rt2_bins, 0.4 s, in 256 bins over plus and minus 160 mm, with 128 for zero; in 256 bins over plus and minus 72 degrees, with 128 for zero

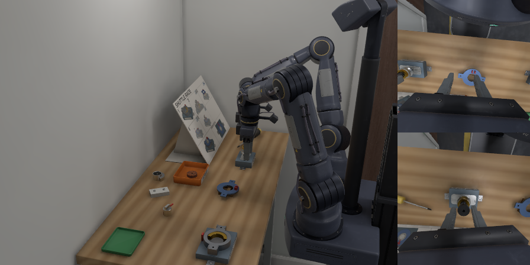R 406 -245 959, 0 0 -100, -23 97 0, 36. L 345 -35 999, 0 0 -100, -8 100 0, 48. Base. Camera -4 1431 1737, 32 -86 -40, -94 -34 0

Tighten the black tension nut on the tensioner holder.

0 128 128 128 128 128 208 171 128 128 128 128 128 128 144 128 128 128
